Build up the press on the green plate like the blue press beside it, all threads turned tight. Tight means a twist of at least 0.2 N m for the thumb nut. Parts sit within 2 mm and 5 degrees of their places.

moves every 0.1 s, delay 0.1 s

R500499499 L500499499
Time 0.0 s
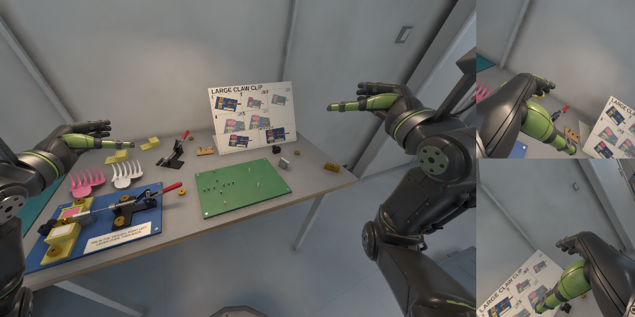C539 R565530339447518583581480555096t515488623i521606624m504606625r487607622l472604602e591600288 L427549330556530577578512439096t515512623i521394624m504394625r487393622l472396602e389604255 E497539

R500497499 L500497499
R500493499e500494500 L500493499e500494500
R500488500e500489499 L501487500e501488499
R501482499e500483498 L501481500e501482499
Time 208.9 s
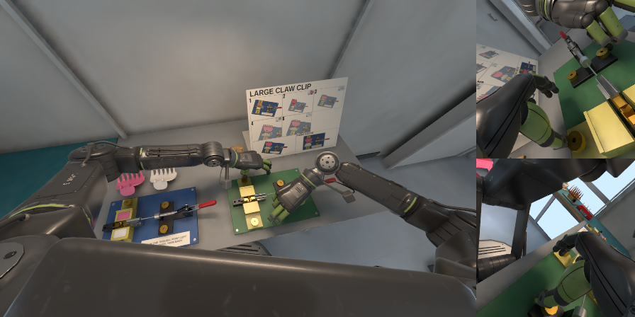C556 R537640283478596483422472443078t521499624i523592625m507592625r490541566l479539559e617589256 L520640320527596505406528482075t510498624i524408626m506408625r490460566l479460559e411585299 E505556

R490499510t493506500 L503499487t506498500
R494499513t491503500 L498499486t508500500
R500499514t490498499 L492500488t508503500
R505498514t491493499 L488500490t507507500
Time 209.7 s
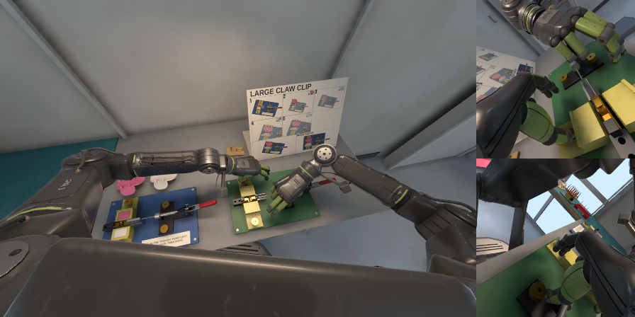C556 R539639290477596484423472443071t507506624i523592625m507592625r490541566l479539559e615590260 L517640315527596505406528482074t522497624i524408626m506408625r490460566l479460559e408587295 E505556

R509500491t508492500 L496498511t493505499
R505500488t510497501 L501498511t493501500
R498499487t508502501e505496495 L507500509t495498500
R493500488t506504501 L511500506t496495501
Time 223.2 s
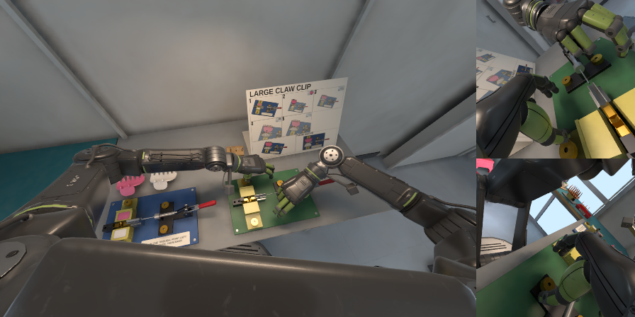C556 R543640289477596484423472443075t515502624i523592625m507592625r490541566l479539559e617589257 L522641316527596505406528482068t516491625i524408626m506408625r490460566l479460559e412587298 E505556

L487499494t503505500
L486499498t500505500
L487498502t497505500
L490498506t495504500
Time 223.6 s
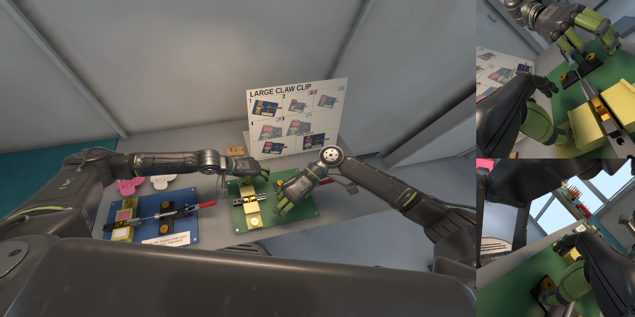C556 R543640289477596484422472443075t515502624i523592625m507592625r490541566l479539559e617589258 L517641314527596505406528481072t522495625i524408626m506408625r490460566l479460559e408587296 E505556

L493499510t494503499
L498499512t492502499
L504499512t491499499
L510499509t492496500
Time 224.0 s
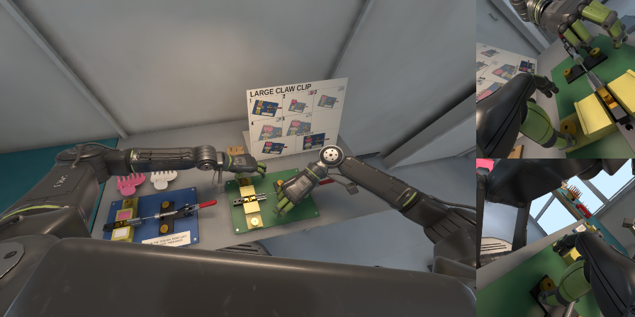C556 R543640289478596484422472443075t515502624i523592625m507592625r490541566l479539559e617589258 L515641318527596505406527481080t519503624i524408626m506408625r490460566l479460559e406584297 E505556

L514499506
L516500501t495492501
L515500495t501493501
L511500490t503494501
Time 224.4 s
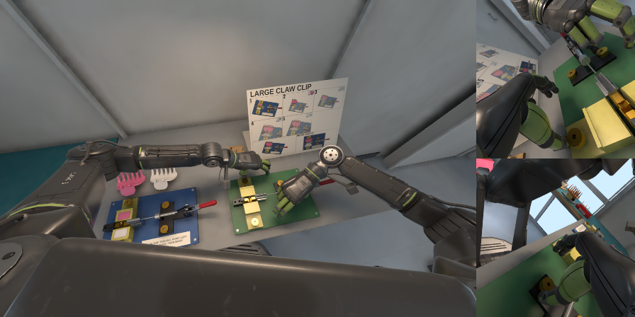C556 R543640289478596483423472443075t515502624i523592625m507592625r490541566l479539559e617589257 L520641321527596505406527482077t508500624i524408626m506408625r490460566l479460559e411584299 E505556

L506500487t506495501
L501500485t509499501
L496500485t511502501
L491500487t511506500
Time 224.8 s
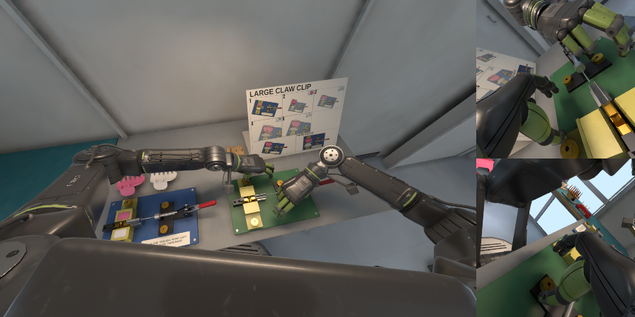C556 R543640289477596484423472443075t515502624i523592625m507592625r490541566l479539559e617589257 L522640317527596506406528482066t508490624i524408626m506408625r490460566l479460559e412587298 E505556

L487500492t509509500
L484500497t505511499
L485499502t500510499e489489500
L488498506t497508499
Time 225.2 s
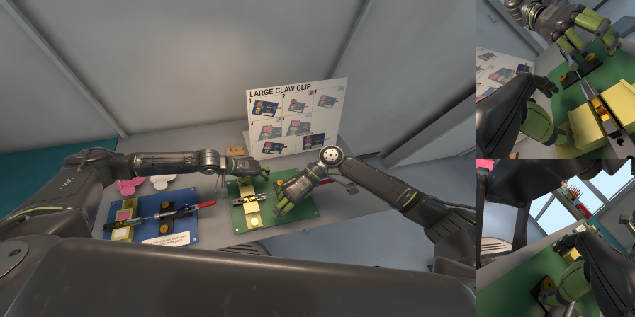C556 R543640289477596484422472443075t515502624i523592625m507592625r490541566l479539559e617589258 L517641314527596505406528482072t521495625i524408626m506408625r490460566l479460559e407587296 E505556

L490499508t496504500
L492499506t495499500
L494499503t496496500
hold
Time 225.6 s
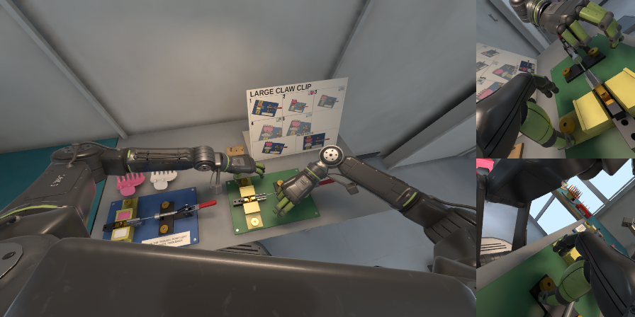C556 R543640289477596484423472443075t515502624i523592625m507592625r490541566l479539559e617589257 L513640317527596505406528482078t517501624i524408626m506408625r490460566l479460559e405582296 E505556

hold
hold
R500499500501500498500t500505500i500493500m500494500 L499499498499500502500t500492500i500505499m500506500
R501499501503500497500t500511500i500487500m500488500 L498500498499500504500t500486500i500511499m500512500
R502500502504500496500t500511500i500487500m500488500 L497500498499500505500t500486500i500512500m500512500
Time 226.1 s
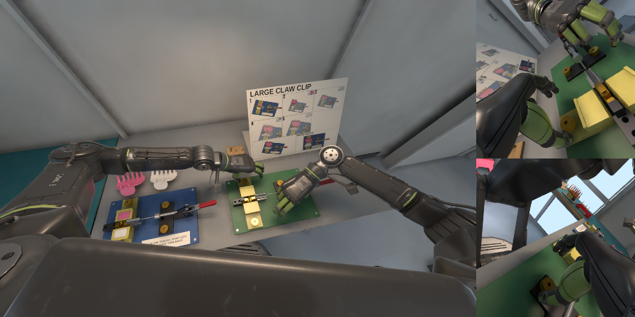C556 R543640289479596484422473443073t515503625i523590625m507591625r490541566l479539559e617589258 L512640317526596505405526481073t515497624i524409626m506409625r490460566l479460559e405582297 E505556

R502501502504500495500t500498500i500488500m500488500 L496500497499500506500t500500501i500513500m500512500
R501501502504500494500t500495500i500488500m500488500 L497500497499500506500t500503500i500512500m500512500
R502501502504500494500t500503500i500499500m500499500e501495505 L497501497499500507500t500499500i500501500m500501500
R502501502504500494500t501520498i499496499m500496498r500500498l500500499 L496502497499500507500t501486499i499501500m500502499r500500499
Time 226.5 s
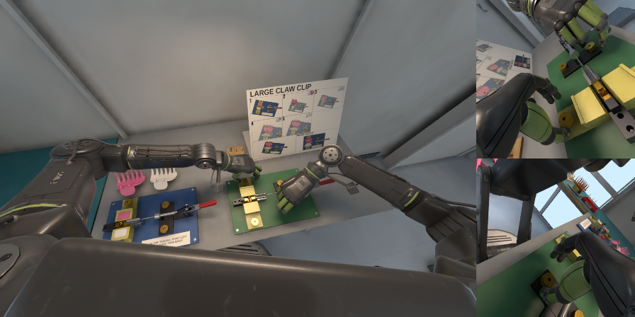C556 R545641291486598490421482442053t515506625i524574625m507575625r490541566l479539559e617588258 L511641317518598503403518481050t515490625i524425625m506425625r490460566l479460559e406580298 E505556

R502502502504500494500t500503500i500497500m500495500r500499500l500500501 L496502497499500507500t500496500i500504500m500504500r500499500
R501502502504500495500t500508500i500496500m500496500l500500501 L496501497499500506500t500488500i500505500m500504500
R501502502504500496500t500503501i501497501m500497501r500500501 L497501498499500506500t500496500i500504500m500504500r500500501
R501502501503500496500t500505500 L497502498499500505500t500495500i500502500m500502500
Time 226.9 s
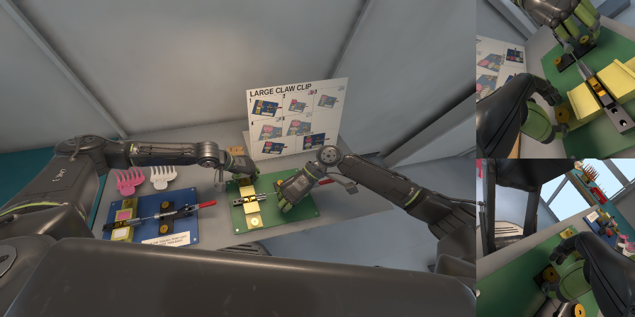C556 R546642292494600495419492441039t515515625i523569625m507570625r490540566l479539560e618586259 L509642316508600502402508481038t515482624i524429625m506430625r490459566l479460559e408579300 E505556

R501502501503500496500t500506500i500499500 L497502498499500504500t500498500i499500500m500501500
R500501501502500497500t500511498i499495499m500495499r500500499l500500499 L498501498499500503500t501484496i499508498m500507498r500500498l500500499
R500500500501498498500t502523494i499489497m499489496r500500497l500500497 L499500498499497502500t500497500i500501500m500501500r500500499l500501501
R500500499501488499500t500501500i500501500m500501500r499500500l500499500 L500500498500482501500t501490498i500505499m500505499r500500499l500500499e500527485
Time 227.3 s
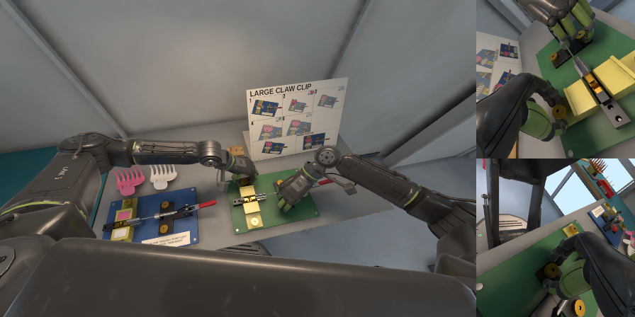C556 R547643293499600500419499441028t515524624i523567625m507568625r490540566l479539560e617586260 L508643315501600500402501481027t515474624i523432625m506432625r490460566l479460559e409579301 E505556

R500499499500477500500m500504501r500500501l500500501 L500500498501465501500t499504501i501497501m500497501r500500501l500500501e502548472
R499499499500471500500t499494502i500505501m500505502 L498500498501453500500t499504501i500498501m500498501
R499499500500468500500t499497501m500502501 L499499499501448499500m500497501
R499499500500475500500t500499500i500501500 L500498500501459499500
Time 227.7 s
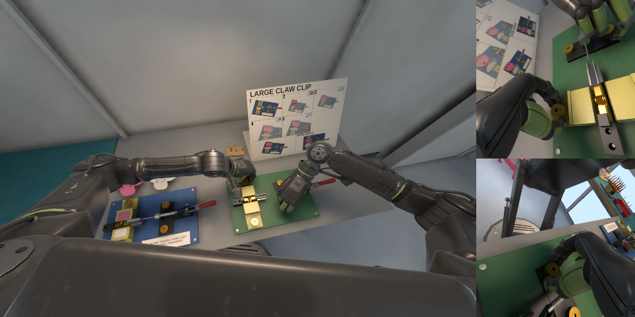C556 R547643293500600500439500421027t515526624i523568625m506568625r490540566l478539560e613587266 L508644315500600499419499441026t515473624i524433625m506432625r490460566l479461559e411594293 E505556

R500499500500489500500i500499500 L500498500501480500500t501500500
L500499499m500501500
hold
hold
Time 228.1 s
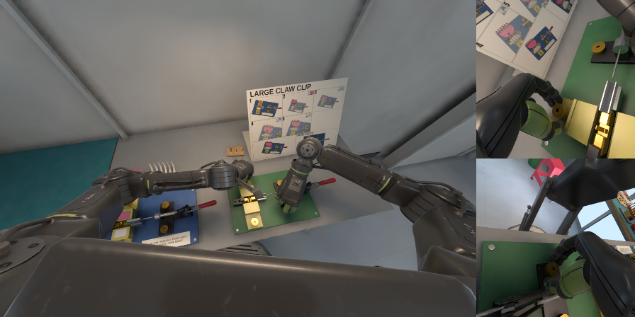C556 R547643294500600500459500409029t515525625i523568626m506569626r490540566l478539560e609588271 L508644315500600500447500415028t515475624i523432626m506431626r490460566l479461560e417602289 E505556

hold
hold
R500499498
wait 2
Rt500502500i500498500m500498500 Lt500499500i500502500m500502500
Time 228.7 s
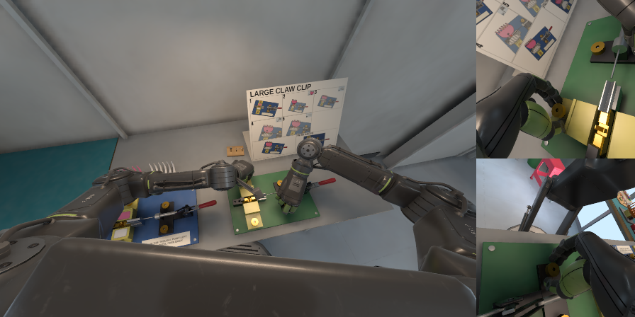C556 R547643293500600500458500409029t515525625i523568626m506569626r490540566l478539560e610588270 L508644315500600500446500416027t515474624i523432626m506432625r490460566l479461560e417602289 E505556

Rt500505500i500494500m500494500 Lt500495500i500506500m500505500
Rt500505500 Lm500505500
Rt500505500i500494500m500494500 Lt500495500i500501500m500501500
Rt500501499i500498499m500498499 Lt500496500
Rt501515495i499492497m500493496r500500498l500500498 Lt501492498i499507498m500506498r500500499l500500499
Rt503527490i498486495m499487494r500500497 Lt502480493i498514496m499513495r500500497l500500498
